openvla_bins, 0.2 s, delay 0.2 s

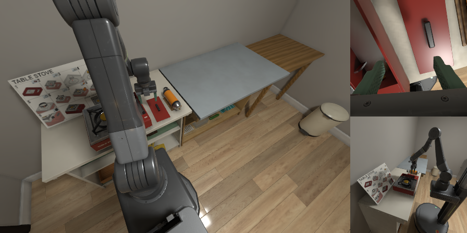R -158 -97 823, 0 59 81, 97 -19 14, 75. Base. Camera 732, 0 -59 -81

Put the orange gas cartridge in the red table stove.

160 116 146 128 117 114 173 128 128 128
